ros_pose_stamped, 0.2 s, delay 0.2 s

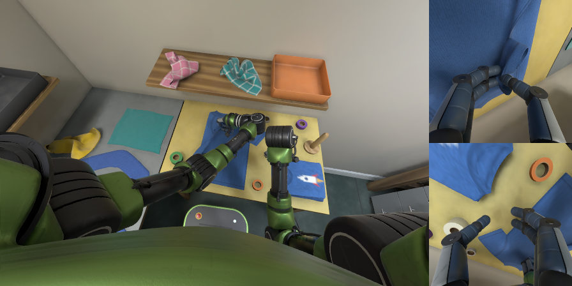R 419 -225 121, 0 0 -100, -57 82 0, 35, tips 0 -26 145, 12 26 146, -12 26 146. L 593 32 41, 26 45 -86, 18 85 50, 0, tips 0 6 141, 12 -8 144, -12 -7 144. Base. Camera 96 7 801, 45 6 -89, 13 -99 0
right_pose: {position: {x: 0.4194, y: -0.2248, z: 0.1212}, orientation: {x: -0.300, y: 0.954, z: -0.001, w: 0.002}}
right_gripper: {position: 0.0350}
right_thumb: {thumb_x: 0.0000, thumb_y: -0.0264, thumb_z: 0.1452}
right_index: {index_x: 0.0115, index_y: 0.0258, index_z: 0.1463}
right_middle: {middle_x: -0.0115, middle_y: 0.0257, middle_z: 0.1463}
left_pose: {position: {x: 0.5925, y: 0.0322, z: 0.0409}, orientation: {x: 0.122, y: 0.956, z: 0.246, w: 0.103}}
left_gripper: {position: 0.0000}
left_thumb: {thumb_x: 0.0000, thumb_y: 0.0058, thumb_z: 0.1415}
left_index: {index_x: 0.0115, index_y: -0.0080, index_z: 0.1440}
left_middle: {middle_x: -0.0115, middle_y: -0.0074, middle_z: 0.1444}
base: {forward: 0.0000, left: 0.0000, turn_left: 0.000}

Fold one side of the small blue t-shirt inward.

right_pose: {position: {x: 0.4194, y: -0.2247, z: 0.1212}, orientation: {x: -0.300, y: 0.954, z: -0.001, w: 0.002}}
right_thumb: {thumb_x: 0.0000, thumb_y: -0.0267, thumb_z: 0.1452}
right_index: {index_x: 0.0115, index_y: 0.0257, index_z: 0.1464}
right_middle: {middle_x: -0.0115, middle_y: 0.0256, middle_z: 0.1464}
left_pose: {position: {x: 0.5913, y: 0.0141, z: 0.0294}, orientation: {x: 0.104, y: 0.960, z: 0.253, w: 0.063}}
left_thumb: {thumb_x: 0.0000, thumb_y: -0.0081, thumb_z: 0.1342}
left_index: {index_x: 0.0115, index_y: 0.0037, index_z: 0.1388}
left_middle: {middle_x: -0.0115, middle_y: 0.0044, middle_z: 0.1391}
base: {forward: 0.0000, left: 0.0002, turn_left: 0.000}
